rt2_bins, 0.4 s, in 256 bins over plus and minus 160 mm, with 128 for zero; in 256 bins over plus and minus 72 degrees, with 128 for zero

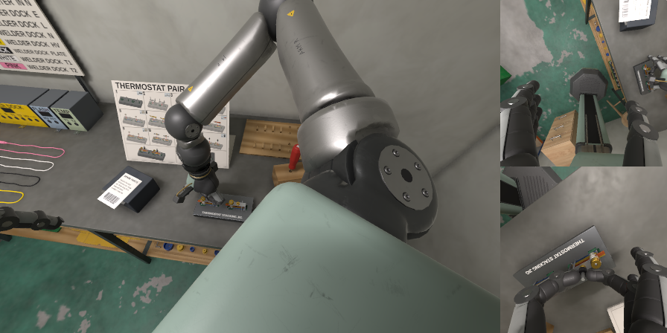R 401 -229 58, 1 0 -100, 100 6 1, 6, tips 0 -14 129, 23 78 145, 0 11 131, -23 77 145. L 398 103 361, 0 0 -100, 0 -100 0, 126, tips 0 76 145, 23 -74 147, 0 -74 147, -23 -74 147. Base. Head -52 52. Camera 101 -59 638, 38 -48 -79, -79 -62 0

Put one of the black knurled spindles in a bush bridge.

0 128 128 129 128 128 135 235 128 123 129 128 128 128 128 134 131 128 128 128 128 128 128 128 128 128 0 128 128 128 128 128 128 128 128 128 128 128 128 128 128 128 128 128
